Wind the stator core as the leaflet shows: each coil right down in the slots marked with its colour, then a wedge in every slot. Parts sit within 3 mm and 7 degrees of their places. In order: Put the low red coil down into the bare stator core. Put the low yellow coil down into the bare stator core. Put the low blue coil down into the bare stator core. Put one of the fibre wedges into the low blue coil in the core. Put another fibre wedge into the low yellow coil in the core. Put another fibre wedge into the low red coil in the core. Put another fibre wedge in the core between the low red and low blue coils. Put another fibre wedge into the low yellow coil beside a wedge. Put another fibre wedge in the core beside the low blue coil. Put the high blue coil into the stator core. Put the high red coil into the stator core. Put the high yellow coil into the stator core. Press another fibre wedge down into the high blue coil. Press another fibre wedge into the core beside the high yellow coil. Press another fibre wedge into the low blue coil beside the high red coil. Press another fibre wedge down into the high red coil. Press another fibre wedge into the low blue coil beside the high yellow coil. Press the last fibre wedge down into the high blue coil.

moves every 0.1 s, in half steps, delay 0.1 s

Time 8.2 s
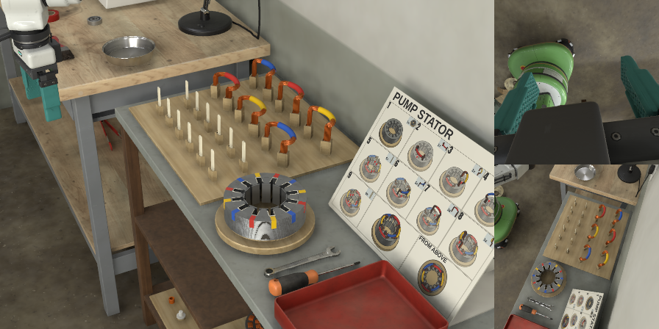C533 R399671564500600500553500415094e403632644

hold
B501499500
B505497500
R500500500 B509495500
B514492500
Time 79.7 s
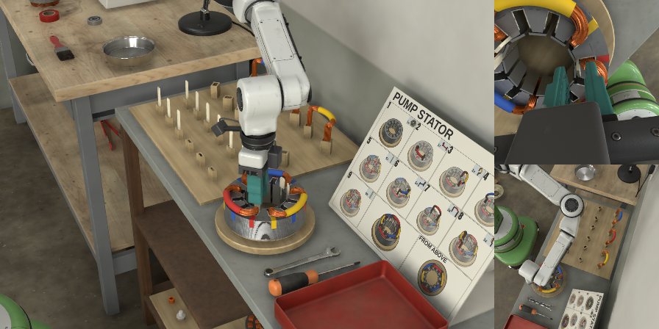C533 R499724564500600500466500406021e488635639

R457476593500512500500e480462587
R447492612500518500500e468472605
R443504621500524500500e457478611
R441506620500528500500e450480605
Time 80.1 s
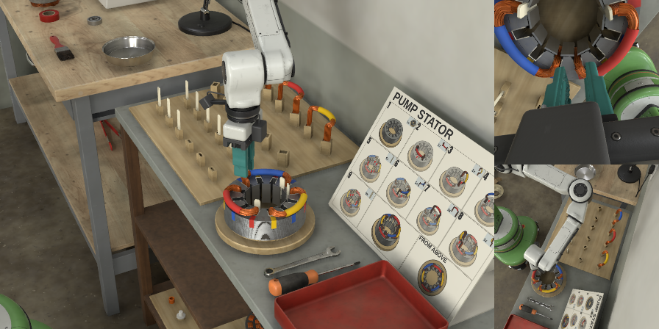C533 R491719581501600500459500409021e484628657

R441506621500532502500e441474605
R441508622500532502500e435472603
R443508621500532500500e427470596
R443508619500532500500e419466590
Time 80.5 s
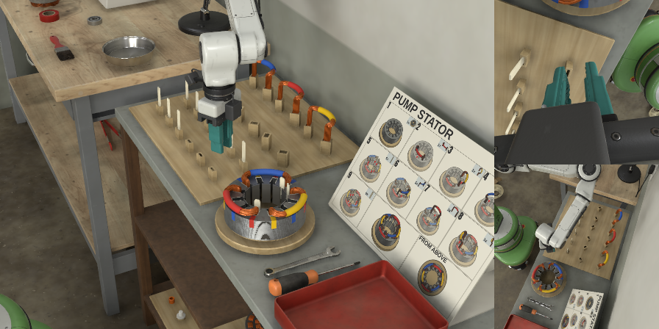C533 R479720607501600500440500420021e471623679

R443506619500532502500e413458583
R441506620500532502500e406454577
R441506621500532500500e399450568
R443506619500530500500e386466565
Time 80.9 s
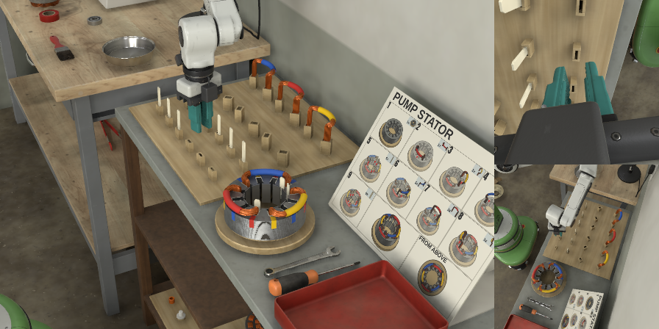C533 R467722632500600499423500436021e453615697

R444506617502528501500e382474558
R448508606502522501500e422448527
R460506582500516500500e467432500
R476502553500510500500e495444489
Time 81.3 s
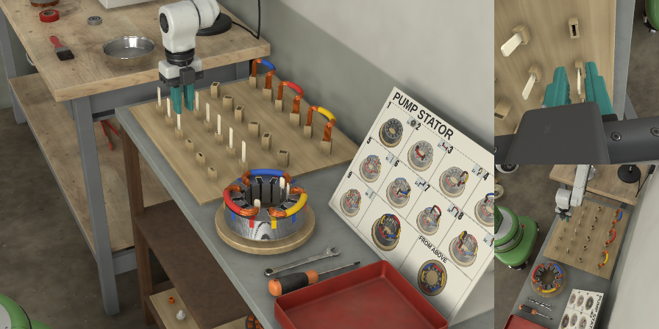C533 R455724656500600500412500453021e431606708

R488500528e502472491
hold
hold
hold
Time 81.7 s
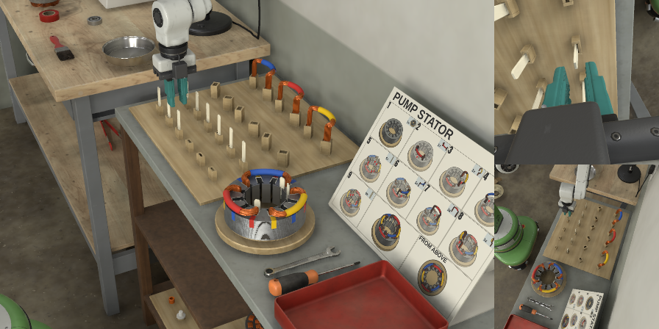C533 R451724663500600500410500457021e430598707

hold
hold
R499500496
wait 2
R502500500
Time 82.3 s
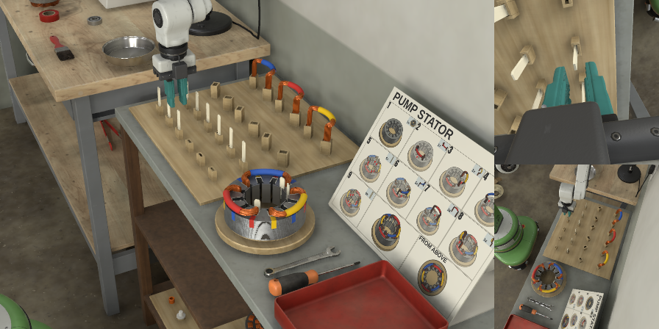C533 R451724663500600500410500457021e431599707

R500512500
R500526500
R500532500e493542514
R500530500
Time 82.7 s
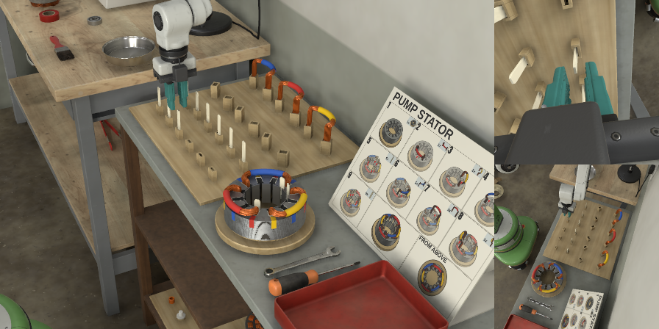C533 R451727663500600500410500457021e431601707

R498518500
R500506500
hold
hold
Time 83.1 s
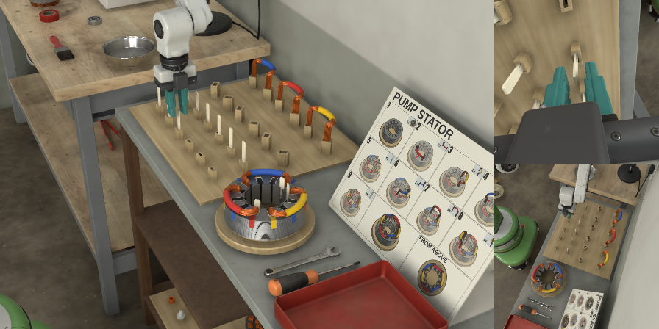C533 R451731663500600500410500457021e430607709

R500500500500500500479
hold
hold
hold
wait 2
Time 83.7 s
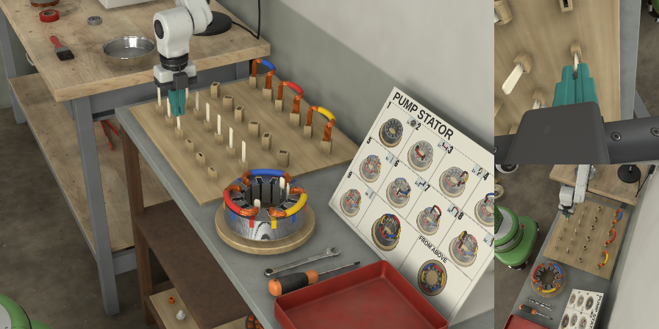C533 R451731663500600500410500457003e430607709

R500488500e505484495
R500468500e507460488
R500450498e502442485
R500460498
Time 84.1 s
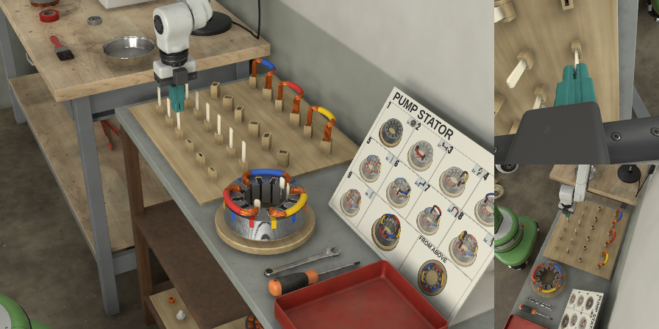C533 R452727663500600500410500457002e431603708

hold
R500498500
hold
hold
hold
